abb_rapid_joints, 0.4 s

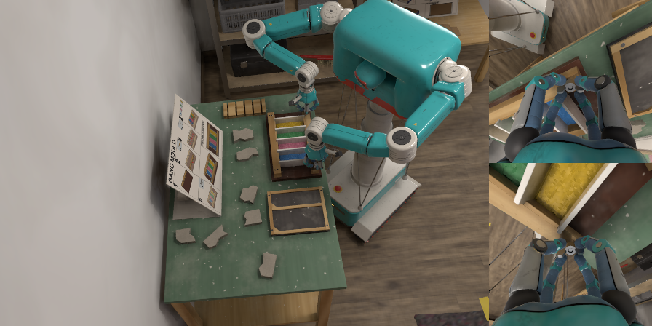R joints 68 57 -77 139 75 -85 -128, 284 -187 44, 0 0 -100, -72 -69 0, 22, tips 0 -18 123, 18 0 123, 0 18 123, -18 0 123. L joints 83 24 -79 81 -95 82 140, 467 31 45, 0 0 -100, 39 92 0, 22, tips 0 18 123, 18 0 123, 0 -17 123, -18 0 124. Torso joints 441. Base. Camera 1224 668 1509, -32 -47 -82, -73 67 -11
T_ROB_R: MoveAbsJ [68.3,56.9,-77.0,138.9,74.8,-84.6,-127.7], vmax, fine, tool0;
T_ROB_R: g_MoveTo 22.0;
T_ROB_R: Set_thumb [0.0,-17.7,123.3];
T_ROB_R: Set_index [17.9,0.0,123.4];
T_ROB_R: Set_middle [0.0,17.7,123.5];
T_ROB_R: Set_ring [-17.6,0.0,123.1];
T_ROB_L: MoveAbsJ [83.1,24.0,-78.8,81.1,-94.7,82.2,140.5], vmax, fine, tool0;
T_ROB_L: g_MoveTo 21.6;
T_ROB_L: Set_thumb [0.0,17.7,122.7];
T_ROB_L: Set_index [18.1,0.0,123.3];
T_ROB_L: Set_middle [0.0,-17.3,123.2];
T_ROB_L: Set_ring [-17.9,0.0,123.6];
Set_torso [440.8];
Set_base [0.0,0.0,0.0];

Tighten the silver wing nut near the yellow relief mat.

T_ROB_R: MoveAbsJ [64.1,56.0,-72.4,138.6,74.0,-87.8,-79.0], vmax, fine, tool0;
T_ROB_R: g_MoveTo 21.2;
T_ROB_R: Set_thumb [0.0,-17.4,123.2];
T_ROB_R: Set_index [17.1,0.0,122.9];
T_ROB_R: Set_middle [0.0,17.6,123.5];
T_ROB_R: Set_ring [-17.2,0.0,123.3];
T_ROB_L: MoveAbsJ [83.9,24.2,-80.1,81.5,-94.0,81.1,88.9], vmax, fine, tool0;
T_ROB_L: g_MoveTo 21.3;
T_ROB_L: Set_thumb [0.0,17.8,122.7];
T_ROB_L: Set_index [17.9,0.0,123.3];
T_ROB_L: Set_middle [0.0,-17.4,123.5];
T_ROB_L: Set_ring [-17.8,0.0,123.6];
Set_base [0.1,0.0,0.0];
